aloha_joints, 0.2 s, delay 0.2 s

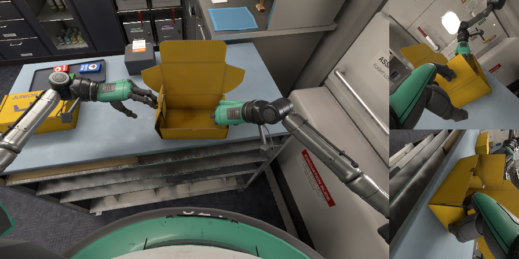R joints 18 35 -40 104 53 -48 -72, 465 -69 34, 59 1 -81, -8 100 -4, 4, tips 13 36 123, 23 55 124, 5 55 123, -10 43 54, -22 42 51. L joints 16 42 -16 83 114 -74 -86, 440 193 92, 9 -55 -83, -12 82 -55, 76, tips 15 0 125, 24 -92 126, 6 -91 125, -10 -40 66, -21 -39 59. Torso joints 363. Base. Head 4 56. Camera 78 5 557, 54 4 -84, 7 -100 0
[0.273, 0.733, -0.286, 1.455, 1.991, -1.290, -1.509, 0.80, 0.015, 0.000, 0.125, 0.024, -0.092, 0.126, 0.006, -0.091, 0.125, -0.010, -0.040, 0.066, -0.021, -0.039, 0.059, 0.320, 0.615, -0.691, 1.820, 0.921, -0.836, -1.261, 0.04, 0.013, 0.036, 0.123, 0.023, 0.055, 0.124, 0.005, 0.055, 0.123, -0.010, 0.043, 0.054, -0.022, 0.042, 0.051, 0.363, 0.000, 0.000, 0.000, 0.067, 0.977]

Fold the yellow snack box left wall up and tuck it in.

[0.343, 0.632, -0.392, 1.432, 1.917, -1.252, -1.525, 0.61, 0.015, -0.002, 0.124, 0.023, -0.092, 0.125, 0.006, -0.092, 0.125, -0.010, -0.040, 0.066, -0.021, -0.039, 0.059, 0.316, 0.605, -0.705, 1.771, 0.943, -0.817, -1.297, 0.00, 0.018, 0.063, 0.111, 0.021, 0.046, 0.120, 0.005, 0.047, 0.119, -0.010, 0.043, 0.056, -0.022, 0.042, 0.051, 0.362, 0.000, 0.000, 0.000, 0.067, 0.977]
